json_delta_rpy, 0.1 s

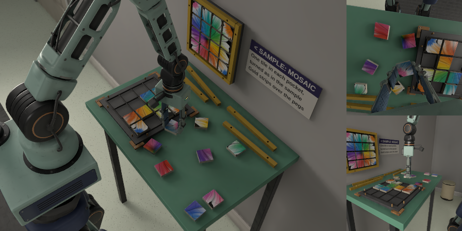R 423 16 68, 0 0 -100, -38 92 0, 46. Base. Camera -59 -628 1035, 39 53 -75, 80 -60 0

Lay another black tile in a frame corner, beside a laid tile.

{"arm": {"position": {"x": 8.8, "y": 25.2, "z": 0.1}, "rotation": {"roll": 0.1, "pitch": -0.1, "yaw": 6.7}, "grip": 0.27}}
